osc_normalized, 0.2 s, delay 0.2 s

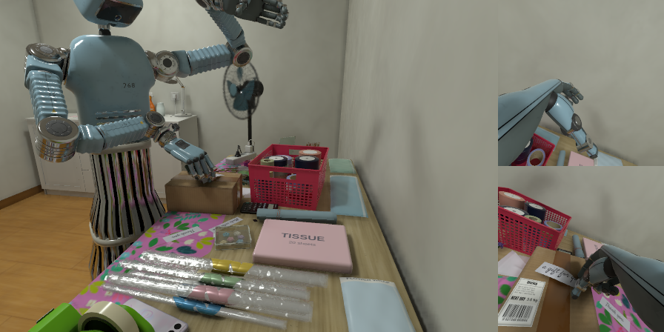R 319 206 119, -15 20 -97, 88 47 -4, 13, tips 17 62 127, 16 115 128, 7 70 82, -9 63 71, -21 60 63. L 442 366 628, 77 -40 -50, -44 -90 4, 108, tips 16 -23 126, 25 -155 127, 7 -155 127, -11 -156 122, -28 -156 103. Camera 1232 -193 454, -81 52 -29, 54 84 -1

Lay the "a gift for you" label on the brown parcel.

[0.008, 0.005, 0.044, 0.007, -0.037, -0.001, 0.79, 0.000, 0.000, 0.000, 0.000, 0.000, 0.000, 0.000, 0.000, 0.000, 0.000, 0.000, 0.000, 0.000, 0.000, 0.000, 0.000, 0.000, 0.000, 0.000, 0.000, 0.000, -1.00, 0.000, 0.000, 0.000, 0.000, 0.000, 0.000, 0.000, 0.000, 0.000, 0.000, 0.000, 0.000, 0.000, 0.000, 0.000]
